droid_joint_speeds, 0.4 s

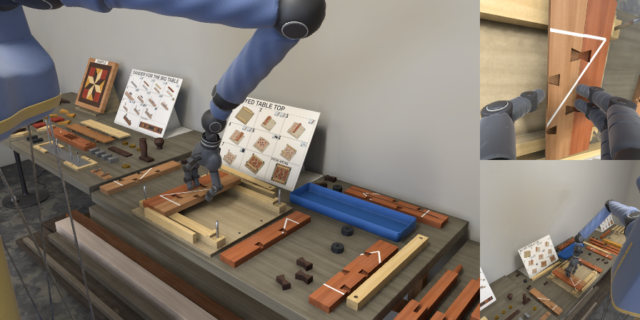R joints 65 76 -110 118 -37 -16 54, 479 -412 69, 12 26 -96, 41 87 29, 55, tips 0 -39 177, 15 38 178, -15 39 179. Torso joints 901. Base. Camera -776 -992 724, 88 31 -37, 32 -95 -2

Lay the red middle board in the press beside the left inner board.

[0.06, 0.15, 0.06, 0.10, -0.14, 0.05, -0.01, 0.64, 0.000, 0.000, 0.000, 0.000, 0.000, 0.000, 0.000, 0.000, 0.000, 0.000, 0.000, 0.000, 0.000]
